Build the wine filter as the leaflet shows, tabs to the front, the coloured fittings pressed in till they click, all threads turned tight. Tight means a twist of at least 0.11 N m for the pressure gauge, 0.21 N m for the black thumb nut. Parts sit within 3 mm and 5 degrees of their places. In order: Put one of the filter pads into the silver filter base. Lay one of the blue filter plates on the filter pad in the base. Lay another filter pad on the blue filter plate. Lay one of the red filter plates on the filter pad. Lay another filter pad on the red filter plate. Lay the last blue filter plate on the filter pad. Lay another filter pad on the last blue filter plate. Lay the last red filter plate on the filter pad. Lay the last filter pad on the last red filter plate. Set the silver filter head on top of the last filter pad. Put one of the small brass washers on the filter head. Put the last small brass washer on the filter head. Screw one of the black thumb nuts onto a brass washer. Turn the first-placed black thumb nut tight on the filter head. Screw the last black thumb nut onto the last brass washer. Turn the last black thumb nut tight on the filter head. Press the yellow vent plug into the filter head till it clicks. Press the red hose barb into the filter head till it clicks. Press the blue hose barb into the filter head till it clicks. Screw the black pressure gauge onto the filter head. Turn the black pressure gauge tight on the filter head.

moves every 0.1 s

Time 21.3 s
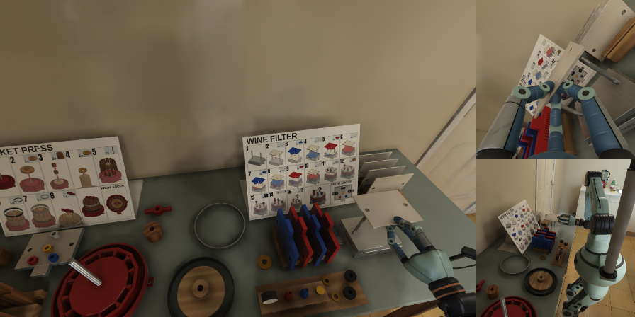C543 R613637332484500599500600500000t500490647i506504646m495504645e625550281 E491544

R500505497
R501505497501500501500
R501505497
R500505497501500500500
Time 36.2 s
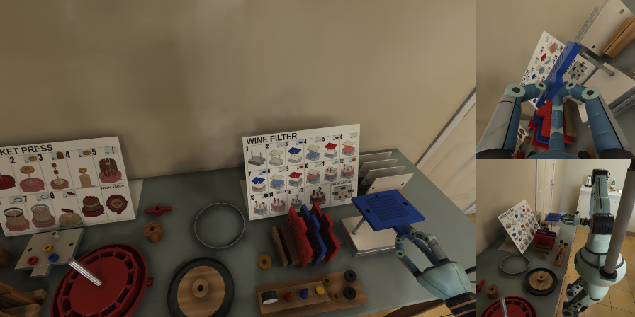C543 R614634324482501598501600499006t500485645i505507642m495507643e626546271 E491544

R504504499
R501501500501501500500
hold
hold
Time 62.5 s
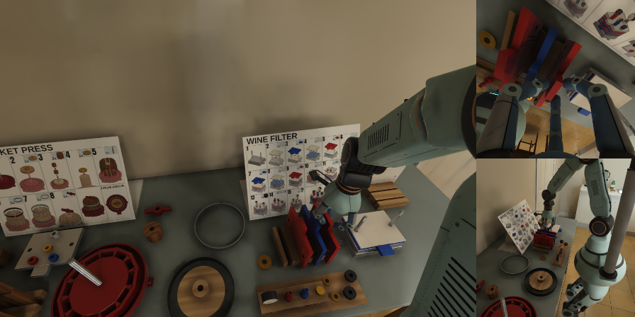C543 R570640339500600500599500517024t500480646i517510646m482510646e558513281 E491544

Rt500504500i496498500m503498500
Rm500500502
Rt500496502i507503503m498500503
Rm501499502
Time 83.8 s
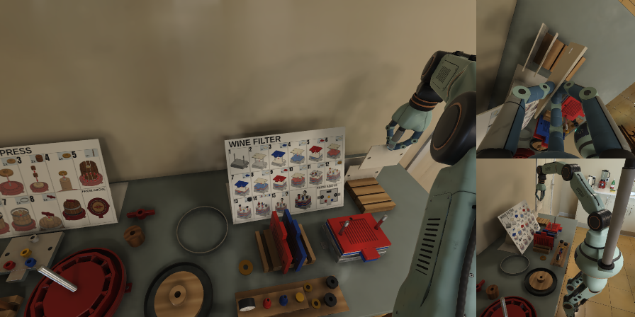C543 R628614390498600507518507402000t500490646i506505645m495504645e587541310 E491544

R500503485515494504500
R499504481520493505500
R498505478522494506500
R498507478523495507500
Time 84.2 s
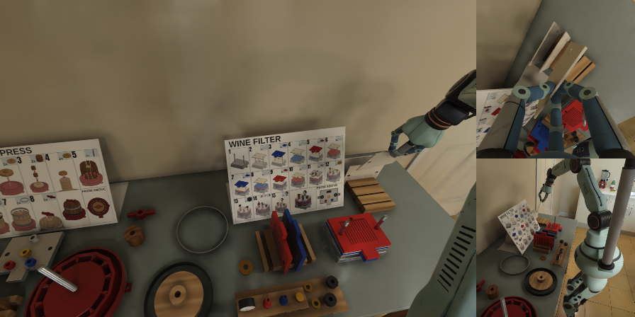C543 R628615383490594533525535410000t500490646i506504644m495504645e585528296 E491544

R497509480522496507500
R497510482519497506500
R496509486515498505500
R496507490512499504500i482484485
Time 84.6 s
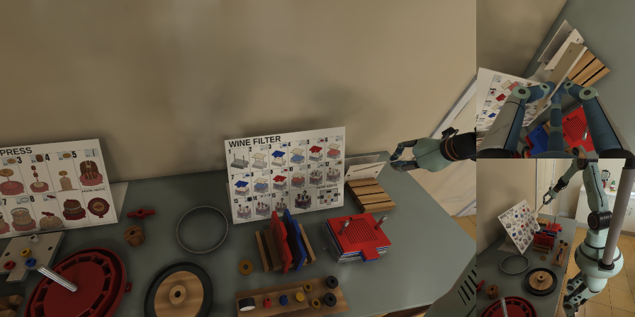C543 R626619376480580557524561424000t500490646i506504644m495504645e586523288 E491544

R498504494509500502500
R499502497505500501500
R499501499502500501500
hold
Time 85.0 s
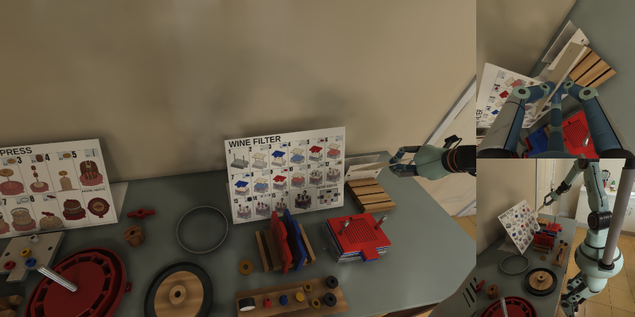C543 R626620374479574564523568430000t500490646i506504645m495504645e587522286 E491544

Rt500522486m519482482
hold
hold
B494505500
B484512500
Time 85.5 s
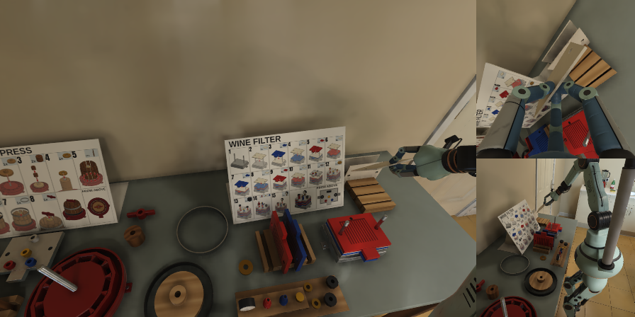C544 R626620374479574564523568430000t500490646i506504645m495504645e586522285 E491544

B473520501
Ri483484486m519481483 B464526501
B460530501
B459530501
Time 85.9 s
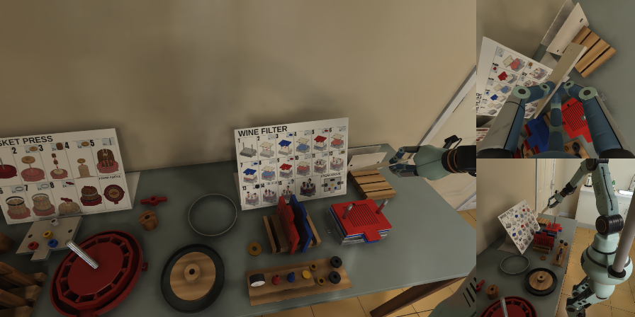C543 R626620374479574564523568430000t500490646i506504645m495504646e587522287 E491544

B462528501
B468524500
B477517500
R501502502500500500500 B487509500
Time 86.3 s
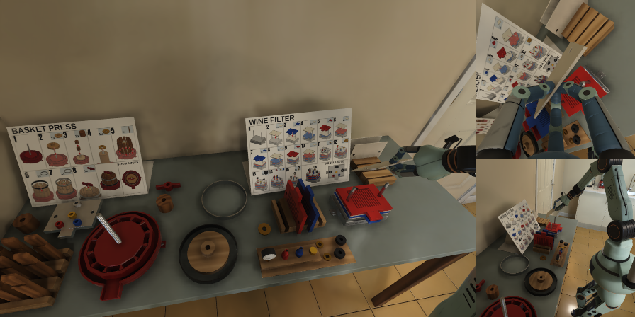C543 R626619374479573565523568430000t500490646i506504645m495504646e588522287 E491544

hold
R502502503
hold
hold
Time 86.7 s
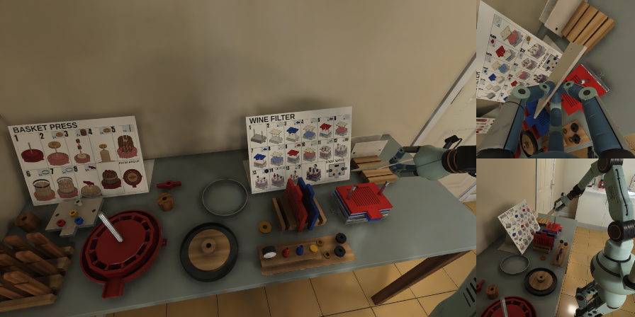C544 R626620374479574564523568430000t500490646i506504645m495504646e587522286 E491544

Ri484484486m518481483
hold
hold
R500501499502500501500
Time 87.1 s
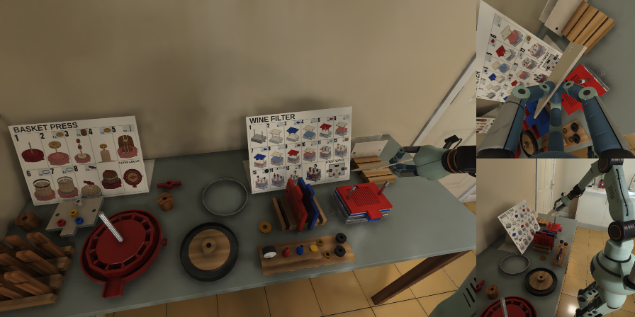C543 R626620374479573564523568430000t500490646i506504645m495504646e587522286 E491544

R499503497504500501500
R497506494508500502500
R495508491512499504500
R492512488518500506500
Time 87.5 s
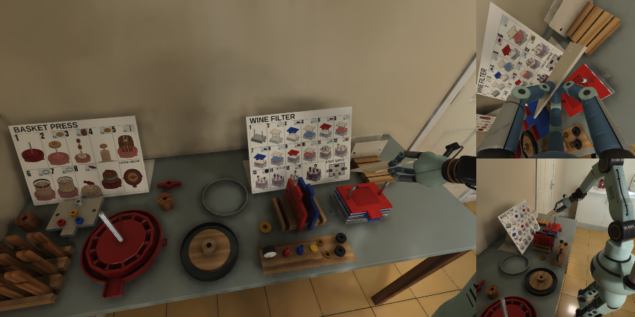C543 R624622372476565572521576438000t500490646i506504645m495504646e589523286 E491544

R491516484523502508500
R490518482526504509500i485484487m517481484
R489520481528506508500
R489519482527507506500
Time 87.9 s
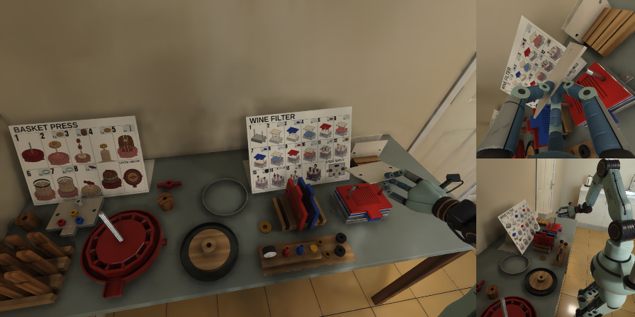C543 R620629365475531592508595470000t500490646i506504645m495504646e601531289 E491544

R491518484523507505500
R493515488518507504500
R495511491513505503500
R496507495507503502500
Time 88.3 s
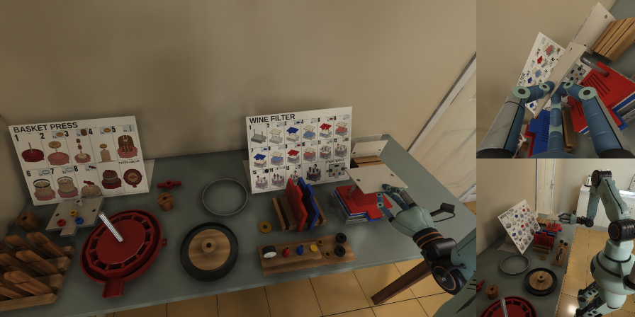C543 R617634359484503599501600497000t500490646i506504645m495504646e612546295 E491544

R498504498503501501500
hold
hold
Rt499523485i486484488m516481484
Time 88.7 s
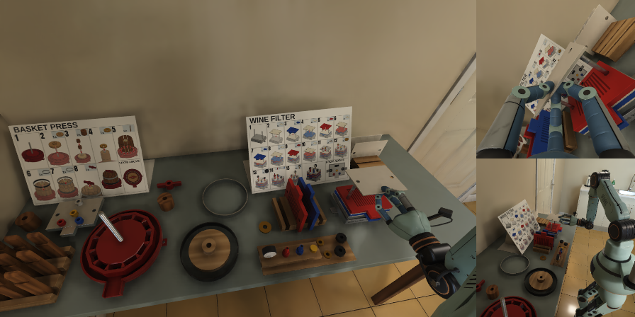C543 R616635359485500599500600500000t500490646i506504645m495504646e614549297 E491544

hold
hold
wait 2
R500501500
R500503500501501500500
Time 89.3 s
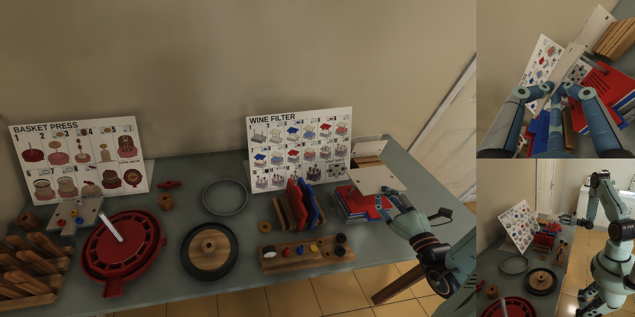C543 R616636359485500599500600499000t500490646i506504645m495503646e614549297 E491544

R500504501
R500505501501500499500
R500506501501500499500
R500506501
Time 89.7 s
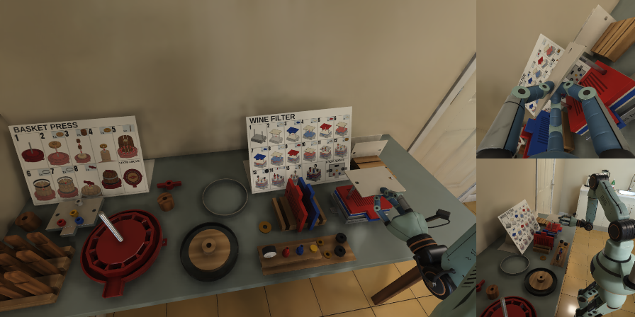C543 R616638359485499599501600501000t500490646i506504645m495503646e615552298 E491544

R500505501t499523485i487484488m515480484
R500505500501501499500
R501505500
R501505501500500500500
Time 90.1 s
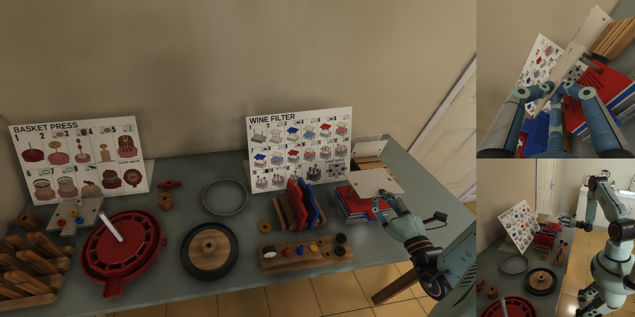C543 R617640359486498599502600502000t500490646i506504645m495503646e616554299 E491544

R500505500
R499506500
R500506500
R500506500
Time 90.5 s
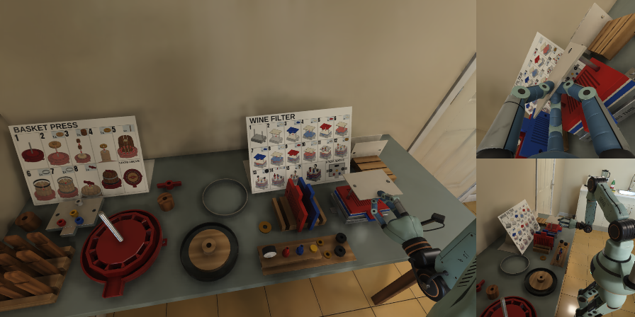C543 R617642359486498599501600502000t500490646i506504645m495503646e617557300 E491544

R500505500
R500505500
R500506500t499524485i488484489
R500506500
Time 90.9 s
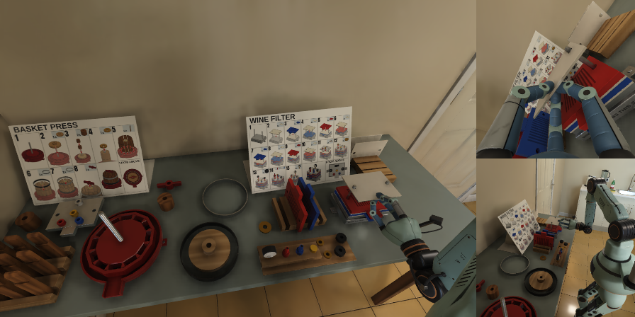C543 R617645359486498599501600502000t500490646i506504645m495503646e618559301 E491544

R500505500
R500505500
hold
hold
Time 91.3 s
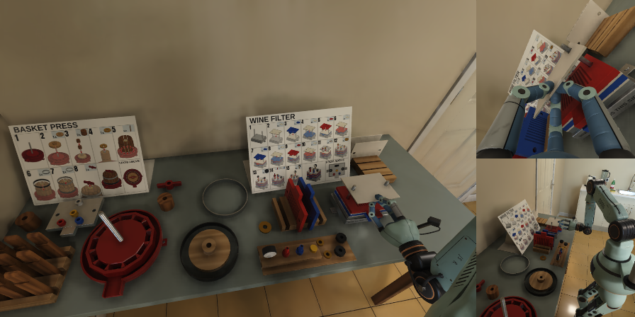C543 R617647359486498599501600502000t500490646i506504645m495503646e618561301 E491544

Rt499524484m515481485
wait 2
R500502500498500500500
R500504500496500500500
R500507500492500499500
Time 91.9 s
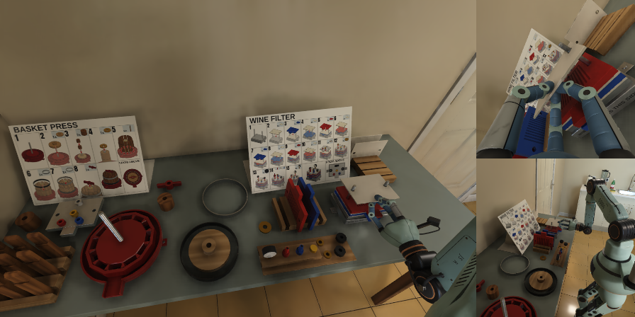C543 R617648359486501599501600499000t500490646i506504645m495503646e618560301 E491544

R500509500489500498500t499524484i489483489
R500508500490499498500
R500507500492499499500
R500504500495500500500
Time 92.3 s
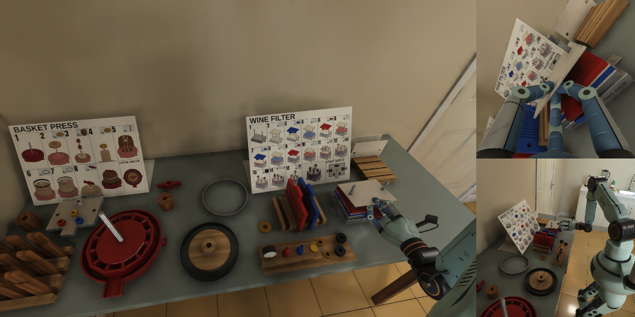C543 R617652359485515598504599485000t500490646i506503645m495503646e616555300 E491544

hold
R500500501499500500500
hold
R500500500
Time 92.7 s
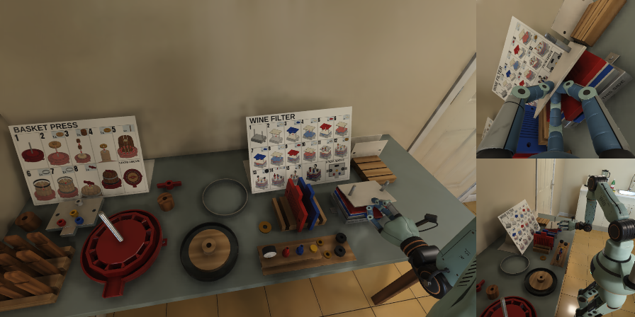C543 R617652359485518597503598483000t500490646i506503645m495503646e615554300 E491544

hold
Rt499519489i490491493m513489490
Rt500507497i497495498m504495497
Rt500499500i501500500m499500500
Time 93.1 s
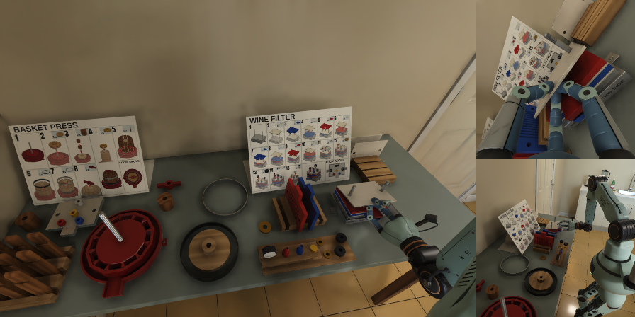C543 R617652359485518597503598483001t500489647i507504646m494504646e615554300 E491544

Rt500497500i503501500m497501500
Rt500495500i504502500m496502500
Rt500494499i507504500m491504500
Ri507504501
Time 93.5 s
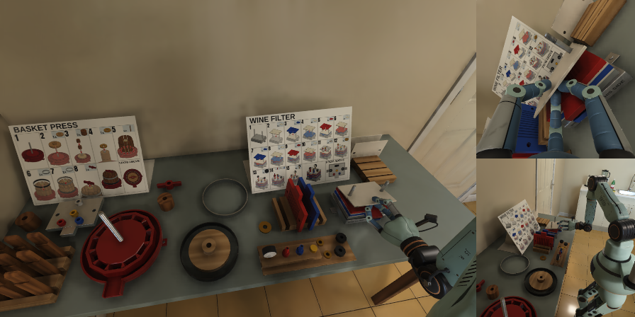C543 R617652359485518597503598483014t500483646i512507645m488507646e615554300 E491544

Rt500499500i505502501
Rm498501500
hold
hold
R500500497m500500501
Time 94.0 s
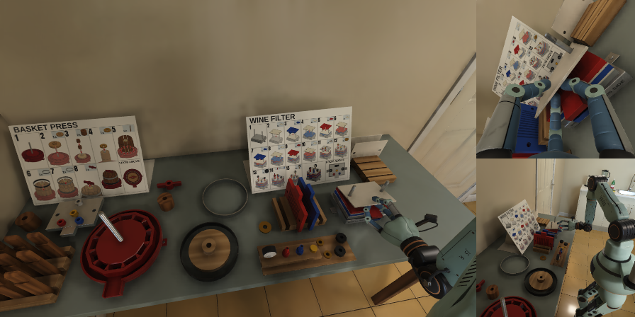C543 R617652359485518597503598483019t500483647i515508646m485508646e615554300 E491544

R501499493
R502499488
R503498484t500494500i505503500m495503500
R503494481t500493500i506504501
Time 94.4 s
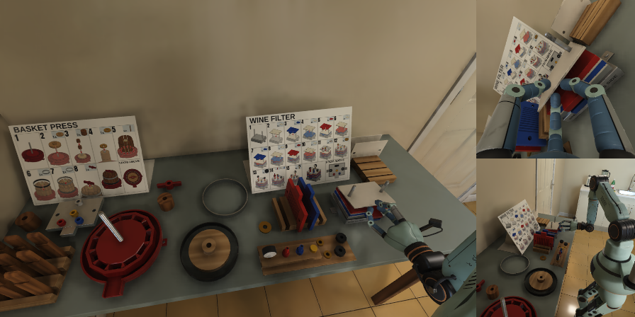C543 R617652355485518597503598483021t500481647i516509646m484509647e618554296 E491544

R502490480m495503500
R500488484499498498500i503502500
R497487489497495496500
R492488495495491494500
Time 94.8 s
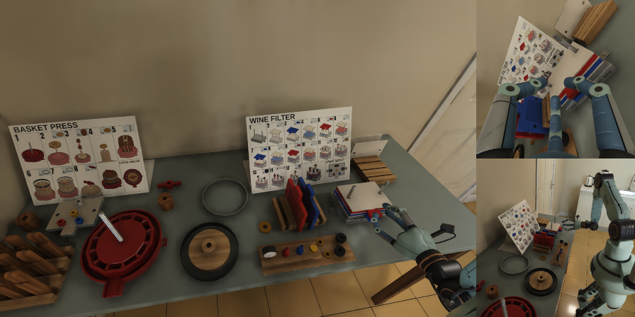C543 R617647348483520596507598481032t500476647i521512647m479512647e618548290 E491544

R486488500492487492500
R481487504489483489500
R477485505488480486500
R474485506487479485500
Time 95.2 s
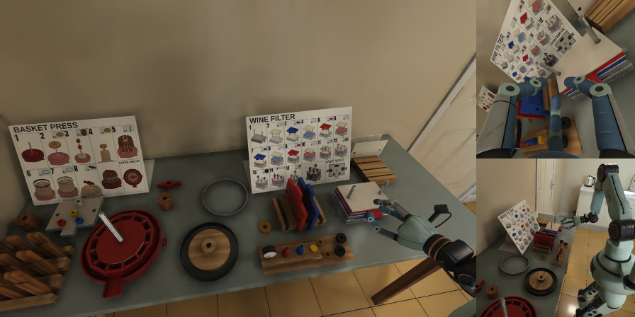C543 R609642348466538586528591471033t500476647i521512646m479512647e606534287 E491544

R473486508486478485500
R472486509485478484500
R471486510485478484500
R471487511486478484500
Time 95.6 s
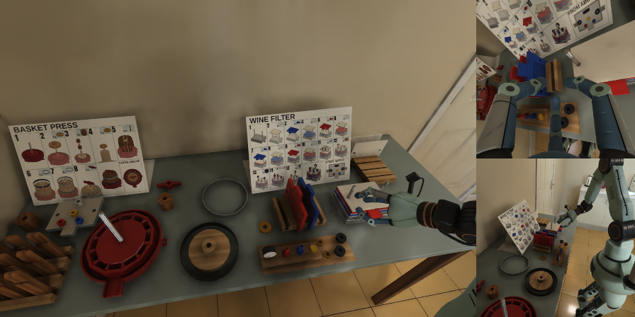C543 R596636351453564561559574467033t500476647i521512646m479512647e588522285 E491544

R472488512487479483500
R471488513488479482500
R470488514488479482500
R470489515488480481500
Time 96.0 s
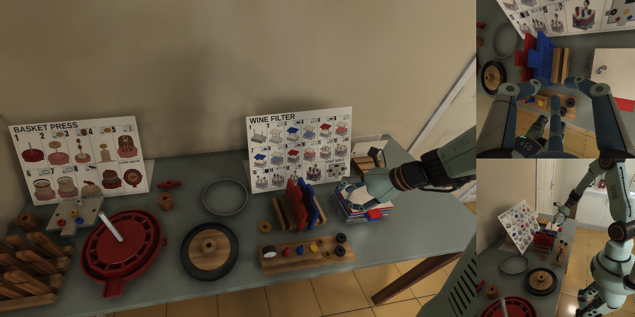C543 R584631357459585532585549479033t500476647i521512646m479512647e573517285 E491544

R470490516489480480500
R470491517490481479500
R470492516491482479500
R473493515492484481500
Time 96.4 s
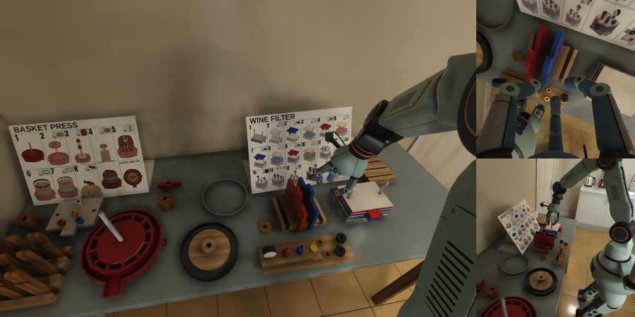C543 R570627363482598509598518501033t500476647i521512646m479512647e562517288 E491544

R479495512494487484500
R485496508495490489500
R490497505497493493500
R495499502499497496500
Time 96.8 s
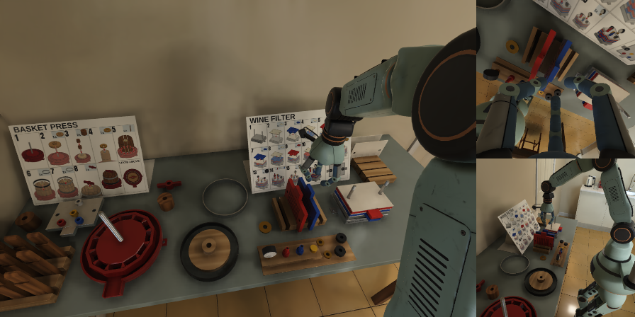C543 R563625367499600500599501516033t500476647i521512646m479512647e557519292 E491544

hold
hold
hold
hold
R500504500
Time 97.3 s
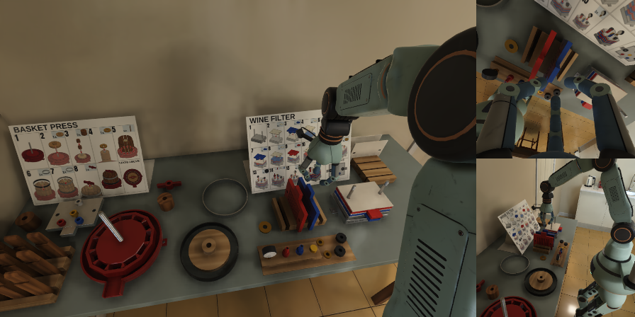C543 R563625367500600501599499516033t500476647i521512646m479512647e556519292 E491544

R500509500
R500515500499499500500
R500519499
R500518499500500501500
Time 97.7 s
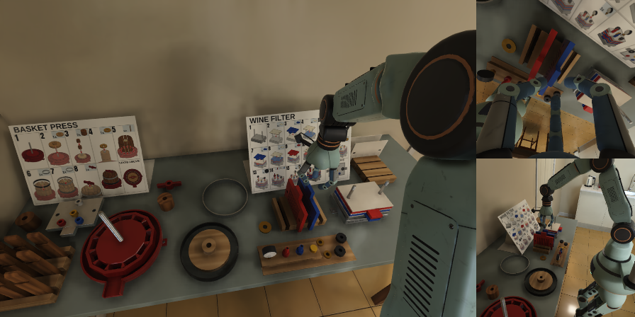C543 R563631367500600499599500517033t500476647i521512646m479512647e556521295 E491544

R500515499
R501513500
R500513500
R500512500
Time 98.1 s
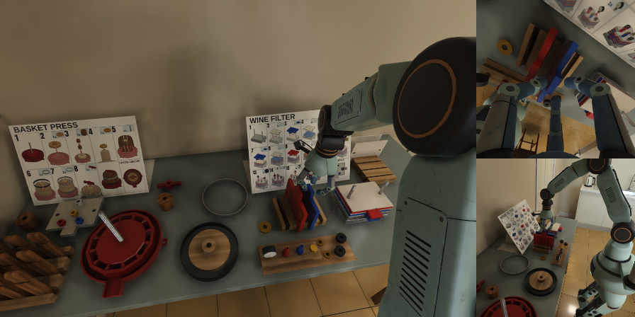C543 R563638367500600500599500517033t500476647i521512646m479512647e557522298 E491544

R500509500
R500505500
R500502500
R500501500
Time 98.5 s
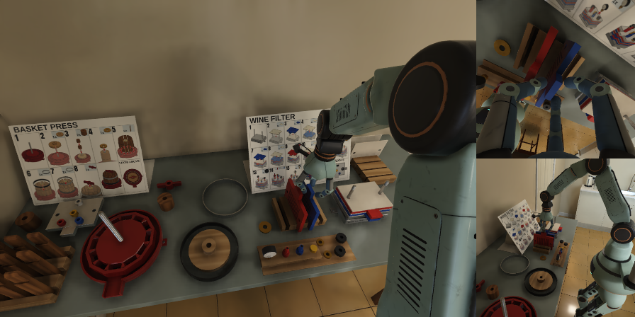C543 R563640367500600500599500517033t500476647i521512646m479512647e557523299 E491544

Rt500506500i495497500m505497500
Rt500511500i490494500
Rt500505500m505497500
Rt500506500i495497500m506497500
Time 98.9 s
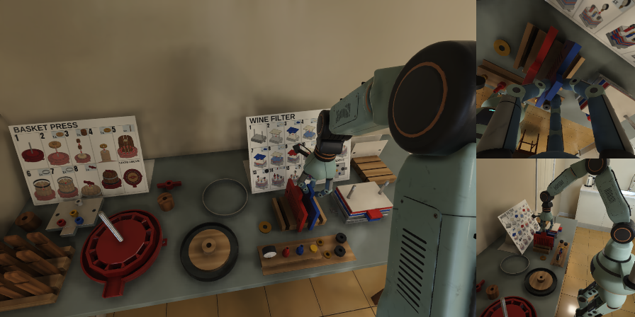C543 R563640367500600500599500517020t500483647i515509647m483509647e557523299 E491544

Rt500502499m502499499
Rt500514494i485491491m515492491
Rt500523487i473484480m526485481
Rt500525484i472482477m526483479
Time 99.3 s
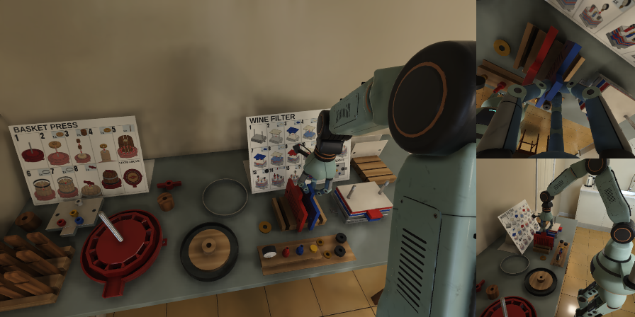C543 R563641367500600500599500517007t500485647i506508644m493508643e557523299 E491544

Rt500525485i481483483m518484486
Rt500523487i483483485m515485488
Ri484483485
R500499500i485483486m514484488
R500497500t500522487m513484489
R500493500i486483487m512484490
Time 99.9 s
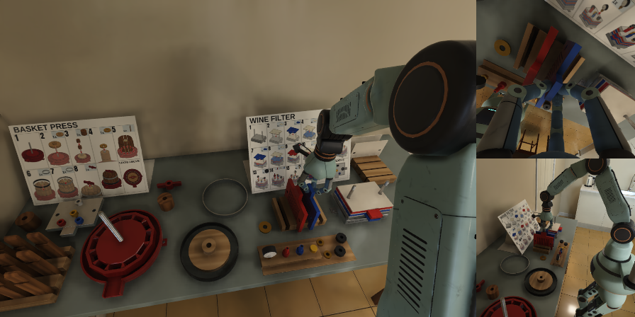C543 R563640367499600500599501517006t500485646i506507644m494507643e557523299 E491544

R500487500i487483487m511485490
R500482500i488483488m510485490
R500477500t500522488i488483489m509485491
R500472500i489483489
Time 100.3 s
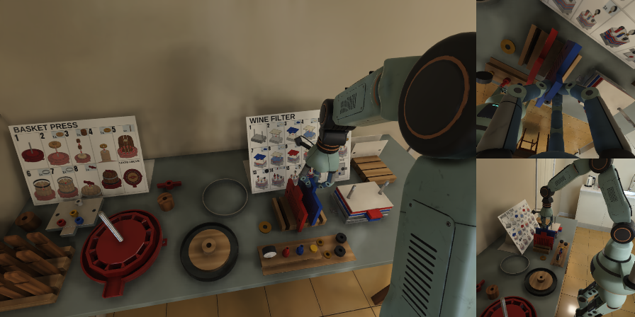C543 R563631367500600500599500517006t500485647i506507644m493507643e557521295 E491544

R500464500m508485492
R500458500t500521488i491483490m507485493
R500451500i492484491m506486494
R500451500i493484492m505486494
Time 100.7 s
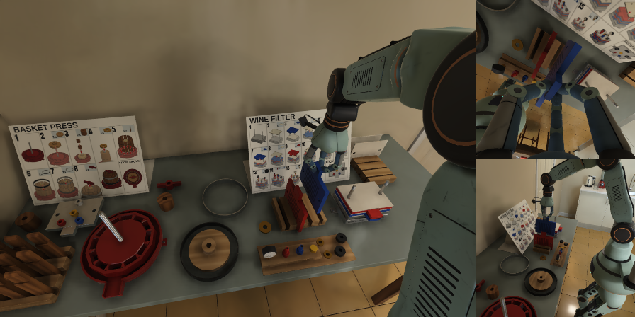C543 R563612367500600500599500517007t500484647i506506644m493506644e556516287 E491544

R502459499499501501500t500520489i494484493m504487495
R505470499499503502500i495484493m503487495
R511485498499506506500m502487496
R517497497499509510500t500520489i496485493m501488496
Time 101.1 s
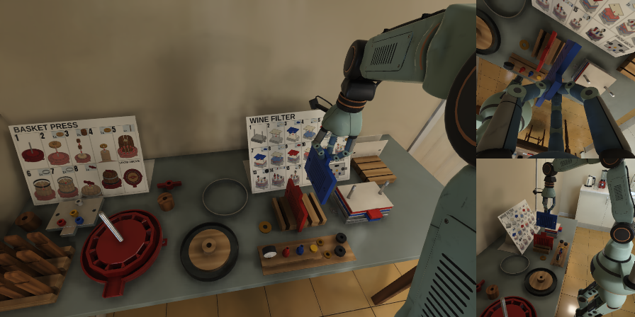C543 R566601366493600499599507510007t500484647i506506644m493506644e557514284 E491544

R524504495500514515500i497485494m500488497
R529508493501517518500
R531510492501519520500i497486494
R530511492502519522500
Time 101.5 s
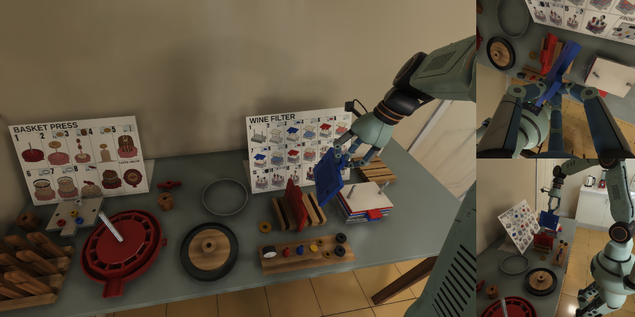C543 R578605363466594506593534485007t500484647i506506644m492506644e565515284 E491544

R530513491505519523500
R529513491507520522500
R528514491508520521500
R527515491510519521500
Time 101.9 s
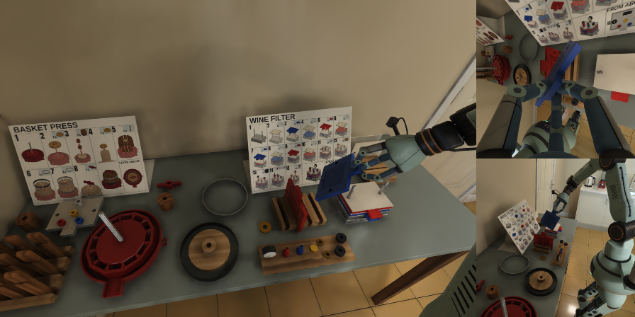C543 R590610360442576529568565466007t500484647i506506644m492506644e576518284 E491544

R526515492511519520500
R525516492513520519500
R523517492514520518500
R522518492515520516500
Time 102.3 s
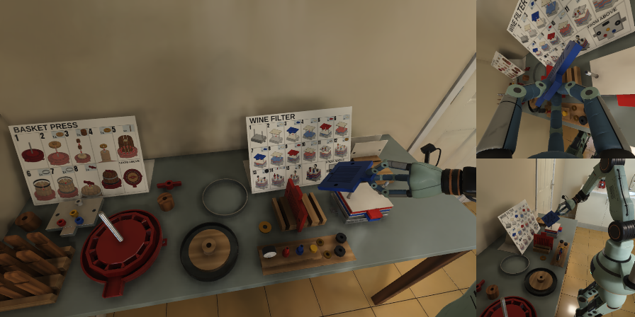C543 R601617357438550560537587466007t500484647i506506644m492506644e589522284 E491544

R522519492516522515500
R520519492517522513500
R520521493518522511500
R519522494517523510500
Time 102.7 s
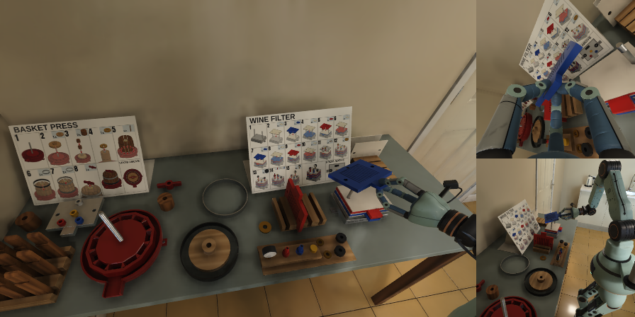C543 R610625355456521587510598482007t500484647i506506644m492506644e603531286 E491544

R517522495515522507500
R515520495513520505500
R511516496510516503500
R507513496507512501500
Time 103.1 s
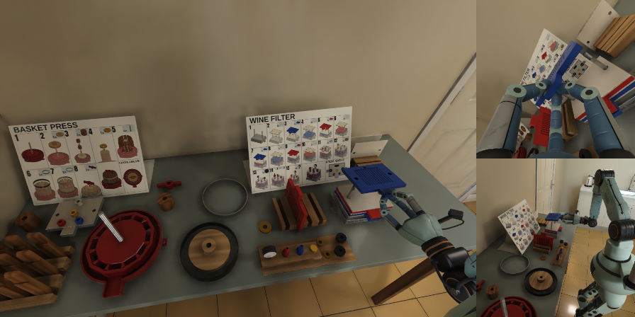C543 R617633353481503598501600498007t500484647i506506644m492506644e614544291 E491544

R504507498504506501500
R501503500502502501500
hold
hold
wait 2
